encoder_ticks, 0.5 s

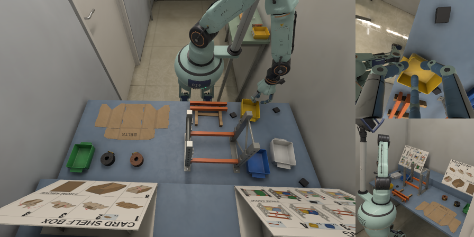R joints -55 27 124 -18 24 80, 204 331 76, 0 0 -100, 99 -15 0, 30, tips 0 -24 146, 20 11 146, -19 11 145. Torso joints 249. Base. Camera 803 -94 842, -52 -4 -86, -4 100 -2
1424,2355,3461,1839,2326,2958,30,0,-24,146,20,11,146,-19,11,145,249,0,0,2048

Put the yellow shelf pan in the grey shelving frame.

1428,2334,3510,1817,2298,2983,32,0,-24,147,20,12,146,-21,12,146,249,0,0,2048
